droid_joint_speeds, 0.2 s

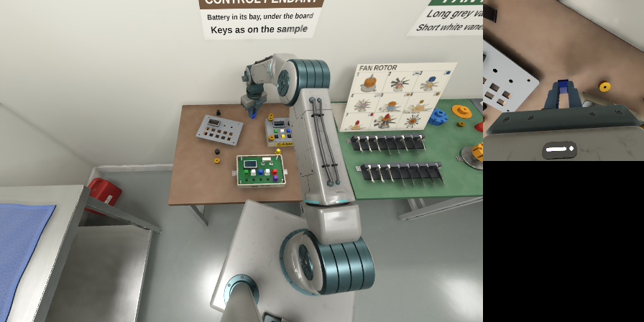R joints -26 64 10 66 -12 51 -13, 616 338 58, 0 -1 -100, 78 -63 0, 15. Torso joints 572. Base. Camera -15 172 785, 45 16 -88, 33 -94 0

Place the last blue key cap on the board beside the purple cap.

[0.01, -0.59, -0.07, 0.91, 0.09, -0.34, 0.37, 0.90, -0.001, 0.000, 0.000, 0.00]
